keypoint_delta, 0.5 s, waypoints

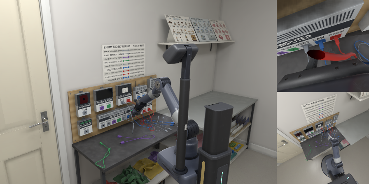R -63 716 1726, -42 79 44, 72 0 69, 36. Base. Camera 820, 0 27 96, 100 0 0

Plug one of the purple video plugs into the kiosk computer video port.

R606491387495502485487501493 B500500500
